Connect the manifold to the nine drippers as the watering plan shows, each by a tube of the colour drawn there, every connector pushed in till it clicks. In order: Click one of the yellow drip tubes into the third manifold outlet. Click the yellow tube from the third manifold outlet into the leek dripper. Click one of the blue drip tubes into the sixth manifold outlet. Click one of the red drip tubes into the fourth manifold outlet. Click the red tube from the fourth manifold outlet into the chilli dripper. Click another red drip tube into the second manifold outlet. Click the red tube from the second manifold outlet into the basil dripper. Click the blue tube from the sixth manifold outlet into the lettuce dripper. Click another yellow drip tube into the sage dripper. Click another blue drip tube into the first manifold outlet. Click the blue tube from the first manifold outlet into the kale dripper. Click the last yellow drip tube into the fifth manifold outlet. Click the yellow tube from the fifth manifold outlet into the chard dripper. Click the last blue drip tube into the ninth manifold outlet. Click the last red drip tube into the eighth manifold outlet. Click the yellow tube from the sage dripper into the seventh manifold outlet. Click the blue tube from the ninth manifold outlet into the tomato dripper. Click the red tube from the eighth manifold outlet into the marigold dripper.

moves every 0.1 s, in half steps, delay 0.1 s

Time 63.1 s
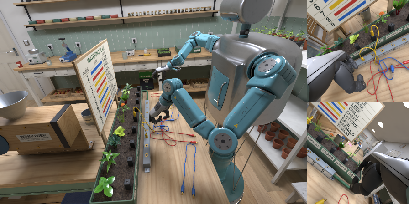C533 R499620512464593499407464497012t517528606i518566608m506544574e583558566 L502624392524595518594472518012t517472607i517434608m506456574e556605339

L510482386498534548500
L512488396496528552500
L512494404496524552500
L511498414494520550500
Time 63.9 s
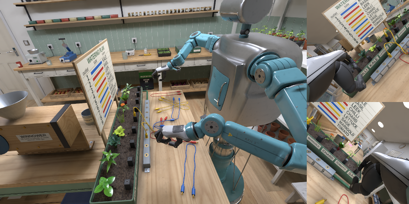C533 R499620512464593499407464497012t517528606i518566608m506544574e583558566 L504619350463592512590539479012t517472607i517434608m506456574e607585302

L503506478498504510500
hold
hold
L500500500500498500500
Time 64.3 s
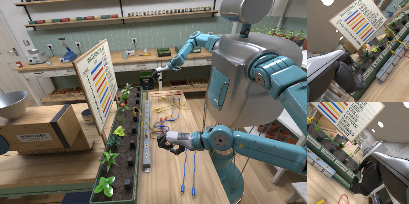C533 R499620512464593499407464497012t517528606i518566608m506544574e583558566 L504620346457589512586545476012t517472607i517434607m506456574e610584302

hold
hold
L501498520
L504498542500502500500
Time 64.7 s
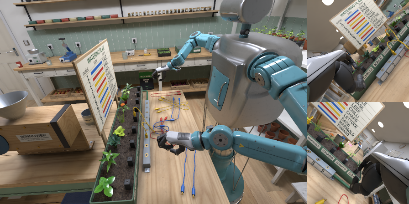C533 R499620512464593499407464497012t517528606i518566608m506544574e583558566 L504620346457589512586545477012t517472607i517434608m506456574e610584302

L509500568498512496500
L511506588498522490500
L512510605497532484500e438518508
L514514615497538482500
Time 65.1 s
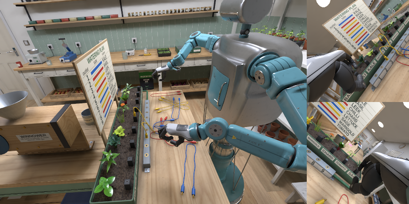C533 R499619512464593499407464497012t517528606i518566608m506544574e583558566 L506620360461591514585542469012t517472607i517434608m506456574e605589304

L514518619495544480500t500497499i500503499m500500499
L512522617495548478500t500499500i500501500m499500500
L512524615495550478500t501495498i501504498m500500499
L512526613495550478500t500501500i500500501m500500501
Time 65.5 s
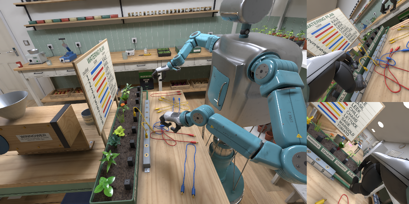C533 R499620512464593499407464497012t517528606i518566608m506544574e583558566 L509624385480596520577528443010t517471606i518435607m506456574e587596310

L510530612495550478500
L510532610495550478500t500502501m500500501
L512538611495550478500
L512544609495548478500
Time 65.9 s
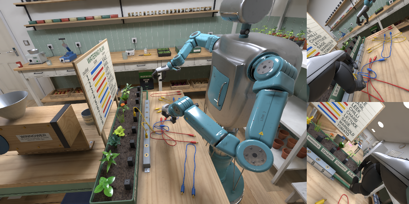C533 R499620512464593499407464497012t517528606i518566608m506544574e583558566 L512631408503598518554514417010t517471606i518435608m506456574e567603325

L514554607495546478500
L512562603495542480500
L511570586495536484500
L510572564496530488500
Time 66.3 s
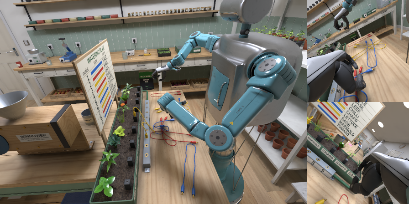C533 R499620512464593499407464497012t517528606i518566608m506544574e583558566 L516642431525596509523503403010t518471606i518435608m506456574e552607348

L509564538498520492500
L503550518498510496500
L502528504
L500510500500500500500
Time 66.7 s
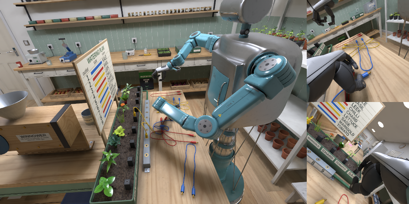C533 R499620512464593499407464497012t517528606i518566608m506544574e583558566 L518656441533594502507500400010t518471606i518435608m506456574e549608363

hold
hold
L502506500
L506514498
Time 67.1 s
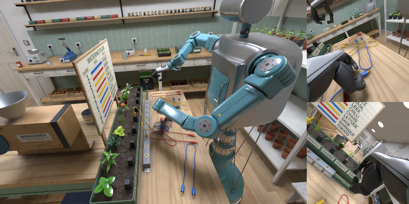C533 R499620512464593499407464497012t517528606i518566608m506544574e583558566 L518657441533594502507500400010t518471606i518435608m506456574e549608363

L506524498
L502532498
L500528500
L500520500
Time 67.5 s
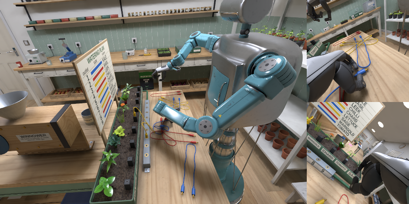C533 R499620512464593499407464497012t517528606i518566608m506544574e583558566 L519662440533594502507500400010t518471606i518435608m506456574e550610364

L500512500
Lt500497500i500503500
L500502500t500495500i500505500
L502502500i501505500
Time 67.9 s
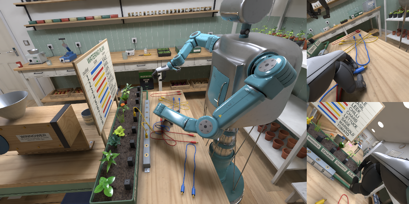C533 R499619512464593499407464497012t517528606i518566608m506544574e583558566 L519664440533595503507500400009t518471606i518436608m506457574e551610364

Li501505500
Li501505500
Lt500500499i500503498
Lt501492495i501509494m500500497
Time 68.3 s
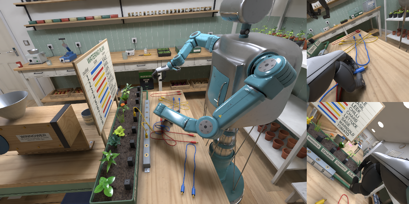C533 R499620512464593499407464497012t517528606i518566608m506544574e583558566 L519664440532595503507500400003t518467607i519441609m506457574e551611364

L500502500t502484491i503515490
Lt502488493i503512493m500500497
Lt501488495i502512494m500500497
Lt501492497i501509496m500500497
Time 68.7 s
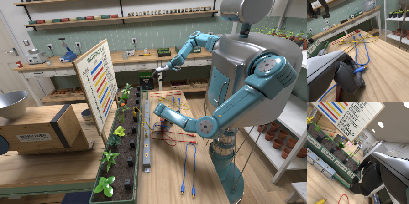C533 R499620512464593499407464497012t517528606i518566608m506544574e583558566 L519664440533594502507500400000t518465604i519443607m506457571e551611364

Lt501493498m500500497
Li497509496m500500497
Lm500500497
hold
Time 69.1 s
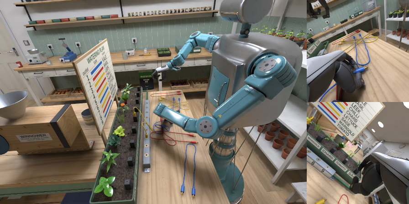C533 R499619512464593499407464497012t517528606i518566608m506544574e583558566 L519664441533594502507500400001t517465606i519443608m506456567e551611364

Lt501492496m500500497
hold
L500492498500500502500t501489495i502511494m500499498
L498474498500498504500i502512493
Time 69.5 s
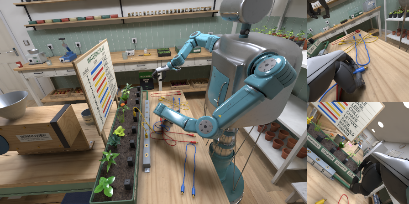C533 R499620512464593499407464497012t517528606i518566608m506544574e583558566 L519664441533594502507500400001t518466606i518443608m506456564e551611364

L490454498497496514500m500499499
L480438499495494534500t502489494
L472430501494490552500
L462434503494486562500t502487494i503513493
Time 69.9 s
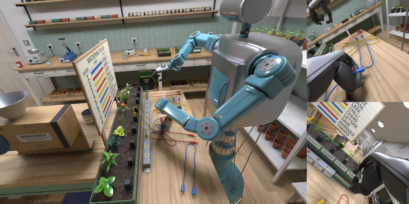C533 R499620512464593499407464497012t517528606i518566608m506544574e583558566 L517656440520598501510499400001t517465606i518443608m506455563e550609359

L454446502493486568500t501489495i502512493
L448458504493486570500
L442468504493486572500t502488494i502513492
L438476504493484572500t503485492i497514490
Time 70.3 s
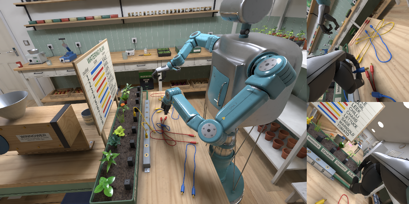C533 R499620512464593499407464497012t517528606i518566608m506544574e583558566 L505644440472596496520502402001t517465605i524444608m506455563e551608354

L436484504491484572500t504483490i499517488
L430490503491484574500t504480489i504519487
L426502503491486570500t504478487i504521485
L426516501492486564500t504477485i505522483
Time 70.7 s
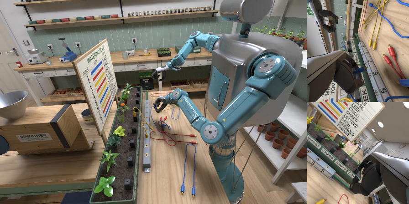C533 R499620512464593499407464497012t517528606i518566608m506544574e583558566 L487638441425564484529511405001t517465605i519443608m506455563e558615360

L436528502494490552500
L458538502495494532500
L478536501497498516500
Lt504479487i505522484
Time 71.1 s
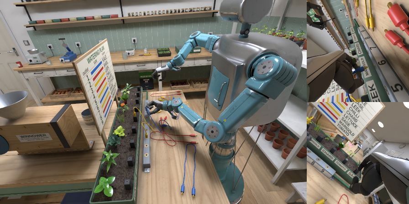C533 R499620512464593499407464497012t517528606i518566608m506544574e583558566 L476642441411539477531517406000t517464604i519443608m506455563e562620367

L498506498t503482490i504519487m500499499
L498502498t503486493i504516490m500499498
Lt502490496i502512493
Lt502490496
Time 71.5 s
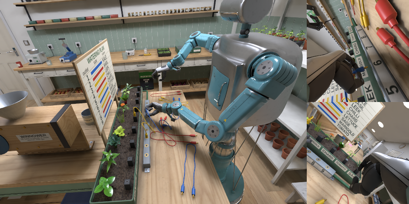C533 R499619512464593499407464497012t517528606i518566608m506544574e583558566 L475644441410536477530518406001t518464605i518443608m506454562e564620368

Lm500500501
hold
hold
L498502502
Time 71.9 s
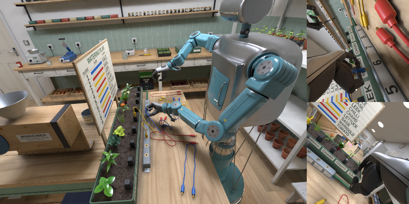C533 R499620512464593499407464497012t517528606i518566608m506544574e583558566 L475644441410536477531518406001t517465606i525444608m506454562e563620368

L496502506
L494502506t504489495i497512492m500501501
L496502506
L498506504
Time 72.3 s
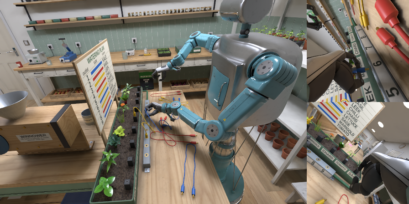C533 R499620512464593499407464497012t517528606i518566608m506544574e583558566 L474645442410536477531518406001t517465606i522443608m506454562e563620369

L498508502i502511493
L500508500
L500510498
L504512494498500498500
